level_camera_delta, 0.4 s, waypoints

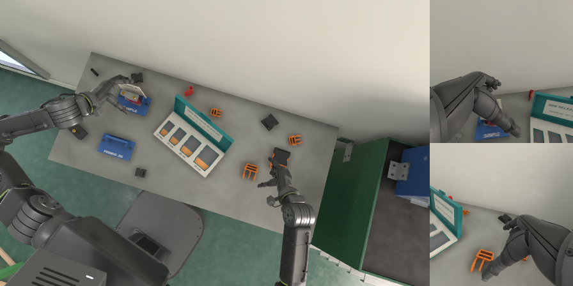R 192 959 48, -52 83 20, 38 1 93, 61, tips 13 -11 103, 13 89 104, 5 36 63, -8 34 55, -18 33 50. L -251 850 276, 58 81 -4, -6 0 -100, 81, tips 13 10 103, 18 -89 104, 3 -90 105, -11 -90 102, -24 -88 86. Base. Camera 1911, 2 99 15, 100 -2 0

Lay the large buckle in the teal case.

R573539551501494500500t500500499i500500500m500500500r500500500l500500500 L500500500 B500500500
